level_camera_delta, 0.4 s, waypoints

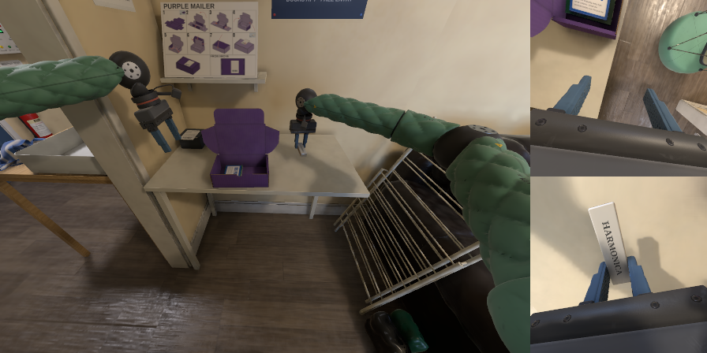R 170 411 763, 0 100 0, -100 0 -7, 27. L -308 275 531, 21 98 -1, 2 -1 -100, 78. Base. Camera 497, 0 62 78, 100 0 0

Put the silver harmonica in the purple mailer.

R495481385502504500473 L500501500500500500500
